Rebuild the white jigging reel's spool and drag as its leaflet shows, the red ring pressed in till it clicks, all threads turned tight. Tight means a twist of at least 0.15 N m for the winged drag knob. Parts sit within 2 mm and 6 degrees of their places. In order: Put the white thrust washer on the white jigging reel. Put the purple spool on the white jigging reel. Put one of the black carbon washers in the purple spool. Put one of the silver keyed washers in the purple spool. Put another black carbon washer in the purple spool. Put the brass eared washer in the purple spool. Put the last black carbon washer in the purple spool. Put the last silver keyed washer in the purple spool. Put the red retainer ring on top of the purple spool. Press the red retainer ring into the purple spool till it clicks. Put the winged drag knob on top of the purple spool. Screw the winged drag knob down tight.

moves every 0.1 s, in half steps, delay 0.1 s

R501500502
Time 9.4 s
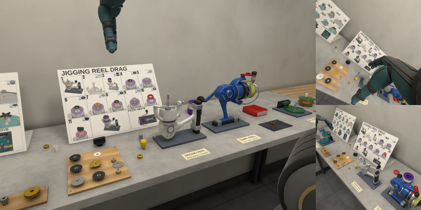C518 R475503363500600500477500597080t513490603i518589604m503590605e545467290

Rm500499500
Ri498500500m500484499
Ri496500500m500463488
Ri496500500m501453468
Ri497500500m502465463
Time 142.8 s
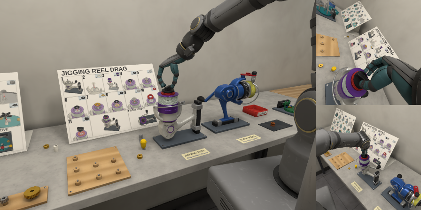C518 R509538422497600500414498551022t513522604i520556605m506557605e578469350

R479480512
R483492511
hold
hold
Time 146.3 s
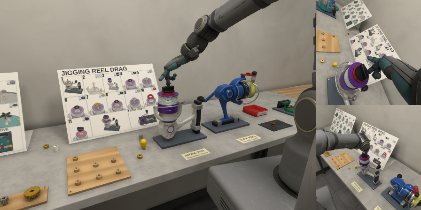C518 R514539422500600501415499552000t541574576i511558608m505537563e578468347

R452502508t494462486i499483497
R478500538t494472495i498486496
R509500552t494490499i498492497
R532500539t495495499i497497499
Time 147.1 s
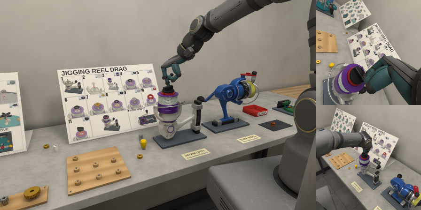C518 R513540425500600500415500553000t522536568i514544606m505537563e578469352

R474500459
R454500481t498500500i500497499
R449500511500502500500
R465502537t499501500i499500500
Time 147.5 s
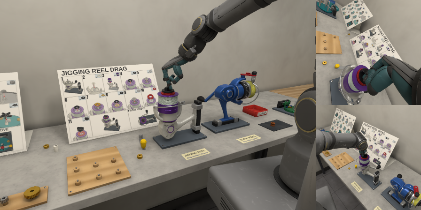C518 R511540419501600500416500553000t519536568i515538604m505537563e578468347

R492500552
R522500547i500503501
R547500529
R553500499i500502501
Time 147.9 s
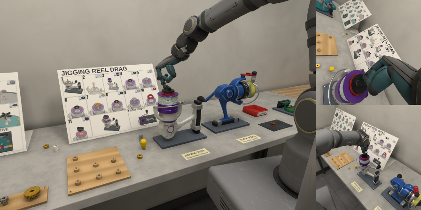C518 R507540425501600500416501554000t518537568i515538604m505537563e577470354

R542500469500502500500i499502501
R516500453i499502501
R486500452
R463500469i500498499
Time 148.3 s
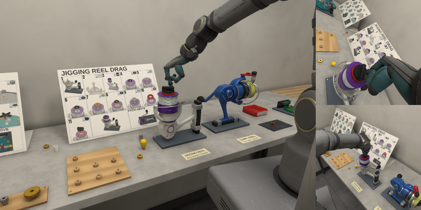C518 R514540423500600500416500555000t518537568i514543605m505537563e578469348

R447500497
R456500525
R480502548i500502501
R509500552500502500500
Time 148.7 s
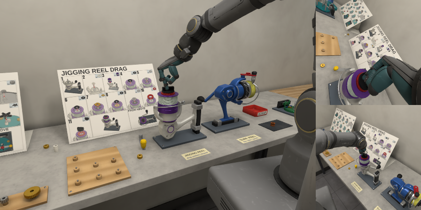C518 R508540420501600500416501555000t518537568i515537603m505537563e577469350

R537500540
R550500513501502502500i499504501
R550500481i499503501
R529500459500502500500
